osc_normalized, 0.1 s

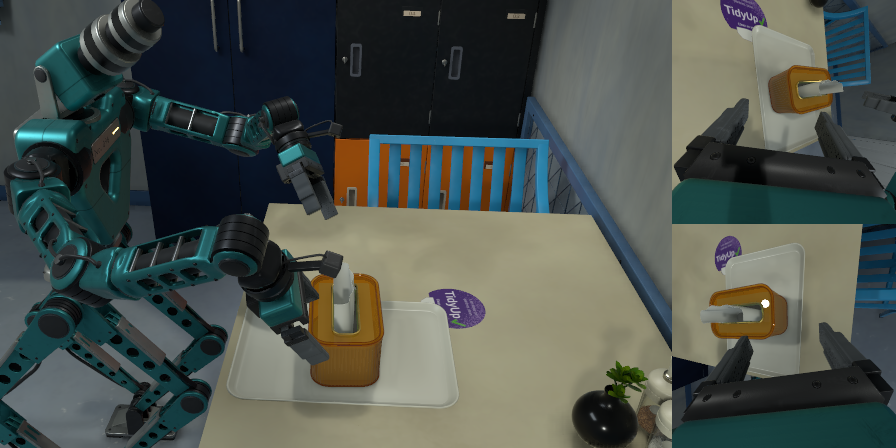R 565 -495 184, 39 35 -85, 20 -93 -30, 94. L 554 -147 181, 43 -60 -67, -27 -79 54, 94. Camera 626 -1229 783, -3 86 -50, 100 5 2

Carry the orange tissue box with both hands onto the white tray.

done
